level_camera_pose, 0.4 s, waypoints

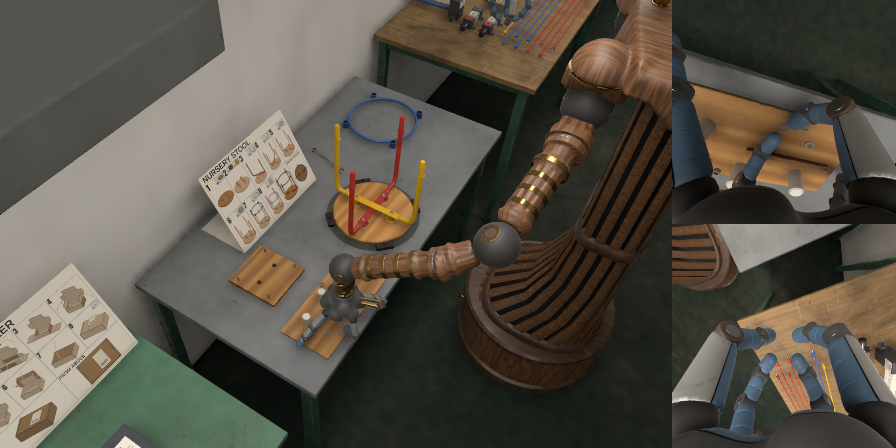R 654 1190 2081, 0 100 0, 13 0 99, 40, tips 0 -30 179, 30 0 179, 0 30 179, -29 0 178. L 31 1571 965, 0 100 0, 50 0 -87, 21, tips 0 20 163, 146 0 157, 0 -20 163, -146 0 158. Base. Camera 1579, 1 75 66, 100 -1 0
R664798770500600500513500599040t500500500i500500500m500500500r500500500 L508893491500600500550500413021t500500500i500500500m500500500r500500500 B500500500

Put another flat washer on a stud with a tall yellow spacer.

Rm500499500 L508893491500600500550500413006t500491500i501500500m500508500
